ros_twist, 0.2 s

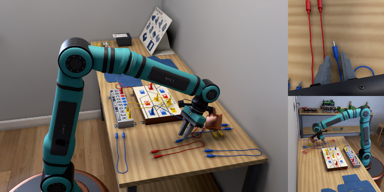R 600 -182 833, -46 -1 -89, -1 100 -1, 22. Camera 20 -981 1604, 37 78 -51, 90 -43 1

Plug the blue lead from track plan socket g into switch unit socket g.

twist: {linear: {x: -0.017, y: 0.002, z: -0.033}, angular: {x: 0.00, y: 0.00, z: 0.00}}
gripper: {position: 0.022}
